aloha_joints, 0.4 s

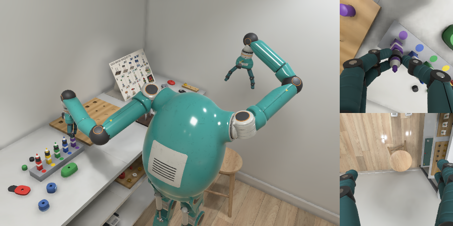R joints 115 51 -52 99 119 -115 -6, 361 -90 1233, 0 0 -100, 0 100 0, 126, tips 0 -75 146, 12 74 147, -12 74 147. L joints -60 15 81 107 -107 102 146, -224 592 904, 0 2 -100, -82 -57 -1, 14, tips 0 16 145, 12 -15 146, -12 -15 146. Torso joints 475. Base. Camera -1047 -433 1896, 74 39 -55, 52 -85 9
[-1.043, 0.264, 1.407, 1.874, -1.866, 1.780, 2.543, 0.11, 0.000, 0.016, 0.145, 0.012, -0.015, 0.146, -0.012, -0.015, 0.146, 2.012, 0.895, -0.900, 1.727, 2.073, -2.013, -0.100, 1.00, 0.000, -0.075, 0.146, 0.012, 0.074, 0.147, -0.012, 0.074, 0.147, 0.475, 0.000, 0.000, 0.000]

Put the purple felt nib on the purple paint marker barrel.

[-1.038, 0.260, 1.390, 1.866, -1.877, 1.763, 2.501, 0.00, 0.000, 0.005, 0.141, 0.012, -0.005, 0.142, -0.012, -0.007, 0.143, 2.013, 0.895, -0.900, 1.727, 2.073, -2.013, -0.099, 1.00, 0.000, -0.075, 0.146, 0.012, 0.074, 0.147, -0.012, 0.074, 0.147, 0.475, 0.000, 0.000, 0.000]
